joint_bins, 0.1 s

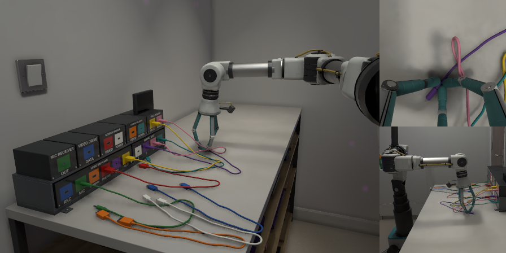R joints 104 75 -98 81 -93 82 116, 573 -517 11, 11 -7 -99, 35 94 -2, 4, tips 0 -11 199, 5 3 198, -7 3 200. Torso joints 245. Base. Camera 199 548 393, 37 -89 -25, -93 -38 -1

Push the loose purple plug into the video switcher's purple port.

128 128 128 128 128 128 128 4 128 128 128 128 128 128 128 128 128 128 128 128 128
